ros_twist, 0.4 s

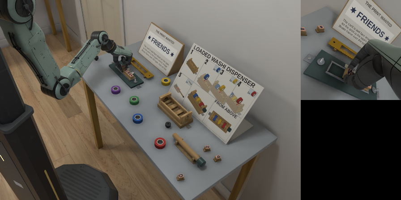R 606 -56 48, 0 -1 -100, 84 -54 1, 6, tips 20 38 148, 21 72 150, 8 54 76, -13 51 67. Base. Camera -468 -767 996, 65 32 -69, 45 -89 1

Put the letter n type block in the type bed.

twist: {linear: {x: -0.001, y: -0.009, z: -0.004}, angular: {x: 0.01, y: -0.02, z: 0.05}}
gripper: {position: 0.000}
thumb: {thumb_x: 0.000, thumb_y: 0.000, thumb_z: 0.000}
index: {index_x: 0.000, index_y: 0.000, index_z: 0.000}
middle: {middle_x: 0.000, middle_y: 0.000, middle_z: 0.000}
ring: {ring_x: 0.000, ring_y: 0.000, ring_z: 0.000}
cmd_vel: {linear: {x: 0.000, y: 0.000}, angular: {z: 0.000}}
